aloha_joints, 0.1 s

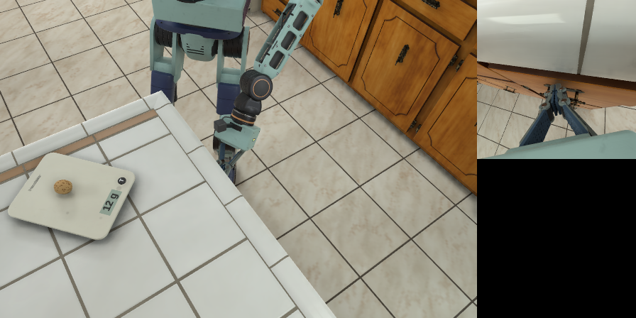R joints -81 77 -50 113 131 11 136, 529 192 97, 61 -21 -76, -33 -94 -1, 0. Torso joints 402. Camera 1065 313 971, -58 -8 -81, -19 98 5
[-1.406, 1.352, -0.872, 1.973, 2.295, 0.194, 2.367, 0.00, 0.402]

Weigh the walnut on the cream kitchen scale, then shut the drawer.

[-1.402, 1.357, -0.877, 1.971, 2.296, 0.192, 2.366, 0.00, 0.402]
